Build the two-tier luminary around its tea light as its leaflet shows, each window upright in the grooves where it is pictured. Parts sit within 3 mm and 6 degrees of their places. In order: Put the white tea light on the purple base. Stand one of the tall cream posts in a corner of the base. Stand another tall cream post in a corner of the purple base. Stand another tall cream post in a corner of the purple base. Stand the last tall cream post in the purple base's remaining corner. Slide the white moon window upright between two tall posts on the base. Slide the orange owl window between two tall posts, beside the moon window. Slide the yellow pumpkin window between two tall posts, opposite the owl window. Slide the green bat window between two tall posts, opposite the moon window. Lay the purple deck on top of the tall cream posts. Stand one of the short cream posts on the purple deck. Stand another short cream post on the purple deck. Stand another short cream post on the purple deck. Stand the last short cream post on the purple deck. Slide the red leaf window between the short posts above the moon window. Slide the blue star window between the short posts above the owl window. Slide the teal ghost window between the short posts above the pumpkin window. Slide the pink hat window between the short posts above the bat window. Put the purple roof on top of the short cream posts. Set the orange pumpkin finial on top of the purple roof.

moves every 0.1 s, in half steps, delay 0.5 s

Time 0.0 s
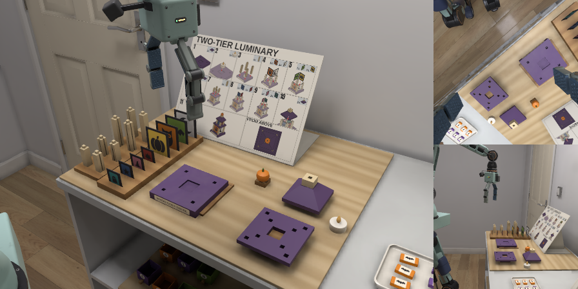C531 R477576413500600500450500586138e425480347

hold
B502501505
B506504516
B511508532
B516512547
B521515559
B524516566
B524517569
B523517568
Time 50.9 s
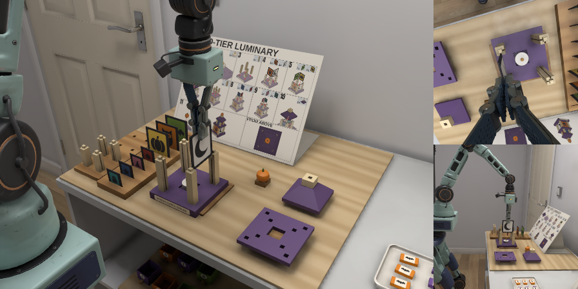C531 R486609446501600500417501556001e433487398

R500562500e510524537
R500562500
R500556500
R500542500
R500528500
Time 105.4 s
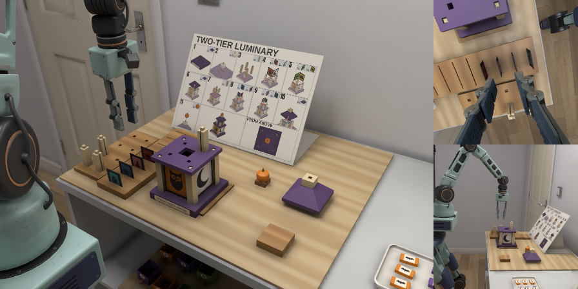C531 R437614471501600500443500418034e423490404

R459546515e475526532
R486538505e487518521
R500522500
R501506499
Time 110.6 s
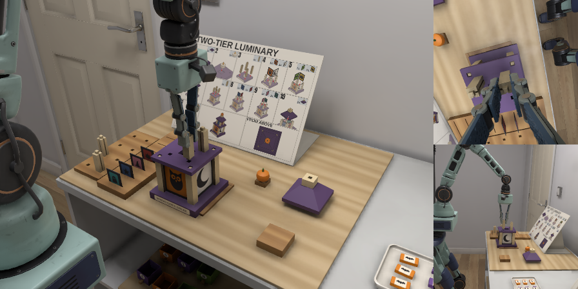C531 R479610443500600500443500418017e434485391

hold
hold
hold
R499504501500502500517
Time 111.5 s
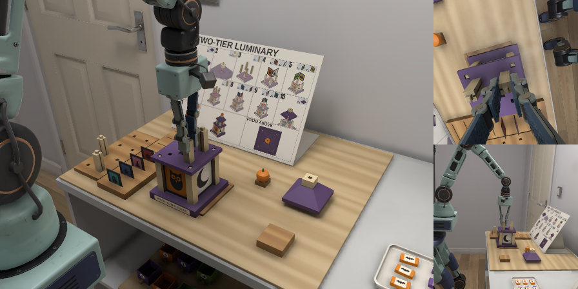C531 R479614443500600500443500418017e436486392

R503490500
R501474499
R499456501
R494442503
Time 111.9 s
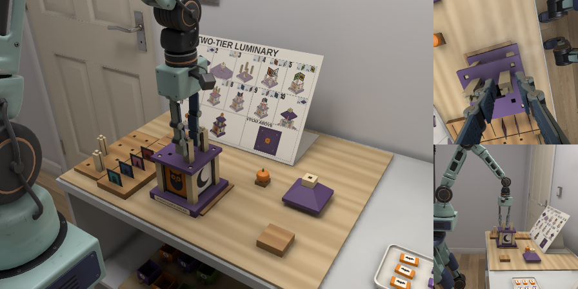C531 R479614443500600500442500418034e436486393

R476452512
R446474527
R423500541
R413518545
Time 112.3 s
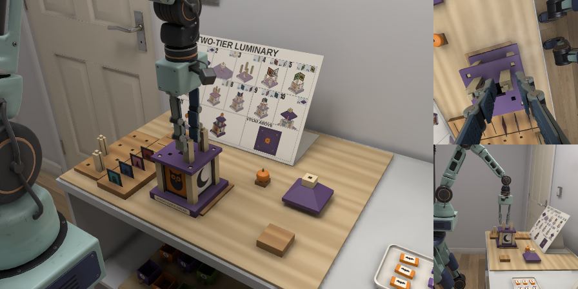C531 R479610443500600500442500418034e435485391

R410528545
R410528545500498500500
R411528543e475510535
R413528545
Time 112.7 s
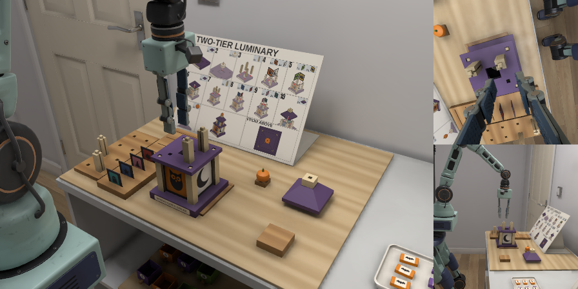C531 R468603448501600500442501418034e430483386

R411528546
R413526545
R414528543
R414530543
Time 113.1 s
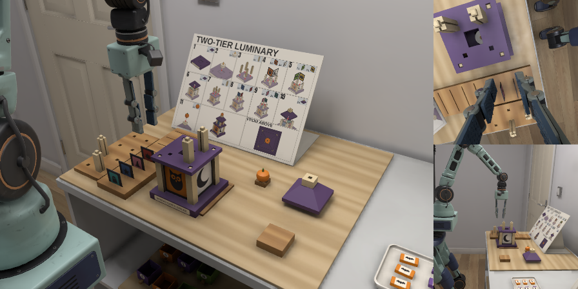C531 R452608457501600500443500418034e427484391

R421542539
R440558530
R463562519
R484552507
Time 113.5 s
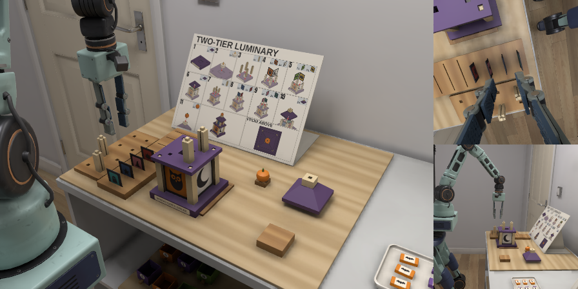C531 R430615468501600500443500418034e420488401

R499532501
hold
R500502500501500501500
hold
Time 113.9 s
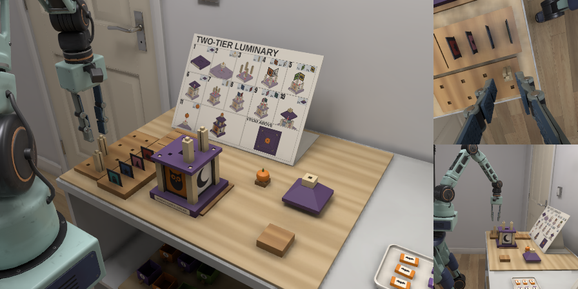C531 R417626475501600499443500418034e415495412

hold
R500510500
R500522500
R499536501
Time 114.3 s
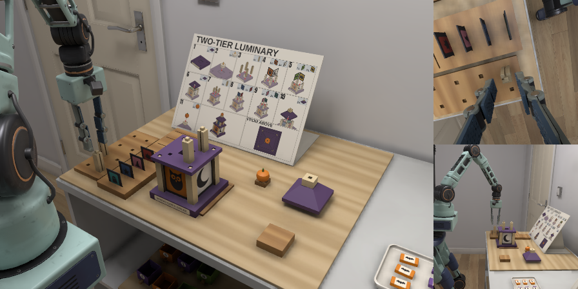C531 R416630475501600500443500418034e415496415

R499542501
R500536500
R500526500
R500514500
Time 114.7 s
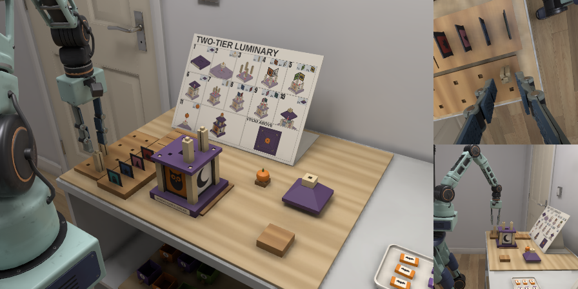C531 R416632475501600500443500418034e415497416

hold
hold
R501500499500500500474
hold
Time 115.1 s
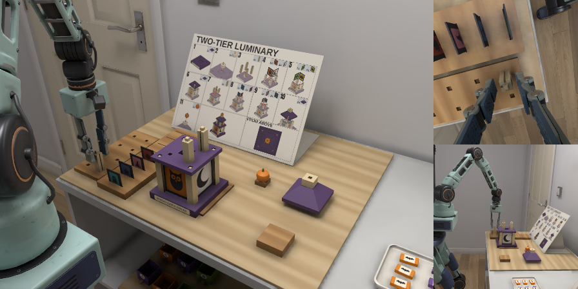C531 R416640475501600500443500418034e415501421

R500500500
hold
hold
hold
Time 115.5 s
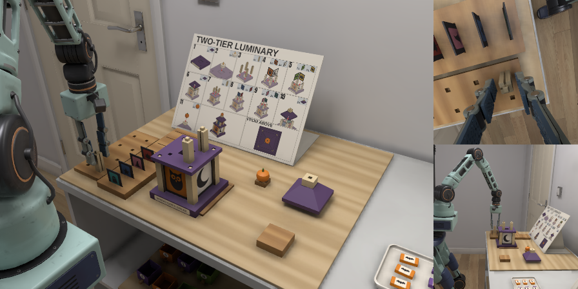C531 R416641475501600500443500418034e415501421

R500496500
R500482500e495492489
R503460500e493482476
R510436496
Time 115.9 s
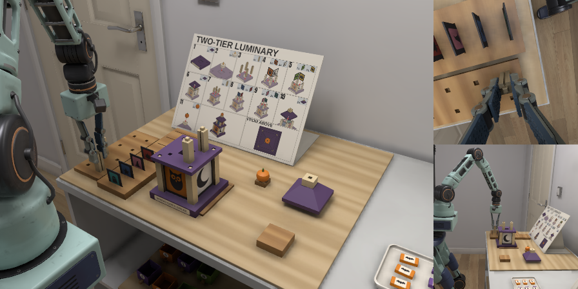C531 R416641475501600500443500418017e415501421

R524418488
R547420477
R567432469
R581450464
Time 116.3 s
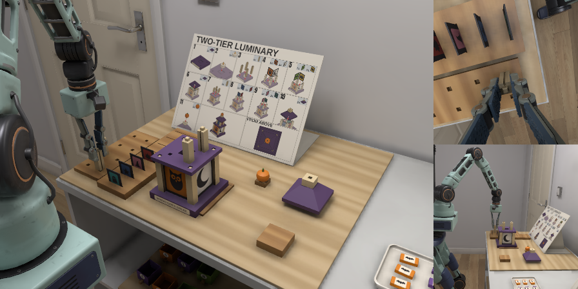C531 R417637475501600500443500418017e415499418

R589464460
R592470457
R594470457
R593470458
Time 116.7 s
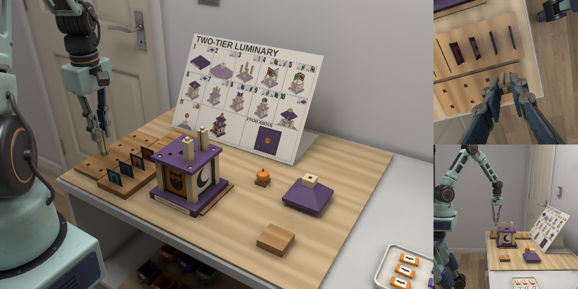C531 R426620471500600501443501418017e419491406

R592472457
R590474458
R583478462
R551502476
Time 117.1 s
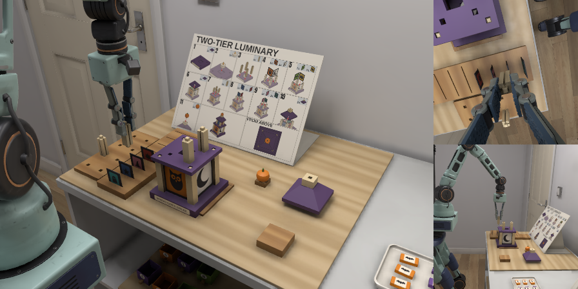C531 R446612461500600500443500418017e426486396

R520526492
R503524500
hold
hold
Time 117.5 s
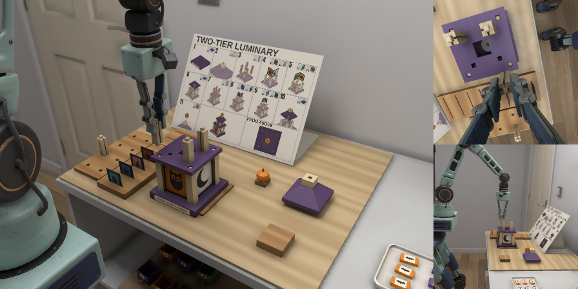C531 R463607453500600500443500418017e429485391

R500500500
hold
R500504500
R501510499
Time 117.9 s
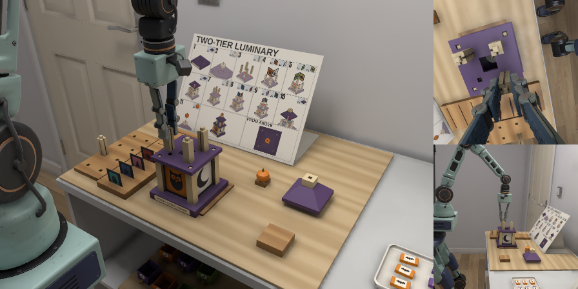C531 R467610451500600500443500418017e432485392

R501516499
R499516499
R499514499
hold
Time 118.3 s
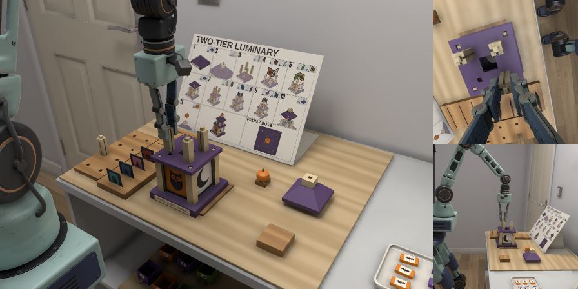C531 R467611451500600500443500418017e432485392

hold
hold
hold
R500502500500500500517
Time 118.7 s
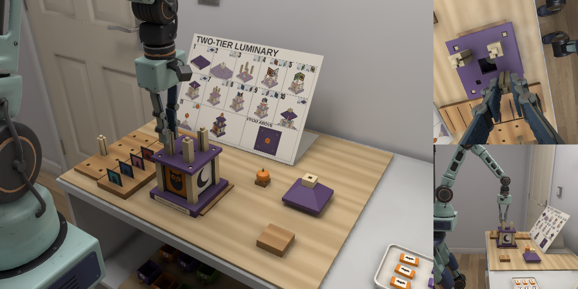C531 R467614451500600500443500418017e433486394

hold
hold
hold
R500496500
R500480500
